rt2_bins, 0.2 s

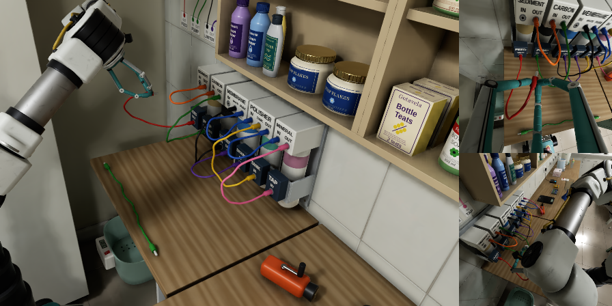R 572 166 266, 59 -27 -77, -53 -84 -11, 8, tips 0 -16 197, 9 5 197, 2 6 194. Base. Camera 126 -899 780, 51 67 -54, 82 -57 8

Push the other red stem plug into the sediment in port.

0 145 129 129 129 129 147 235 128 128 128 128 128 128 128 128 128 128 128 128
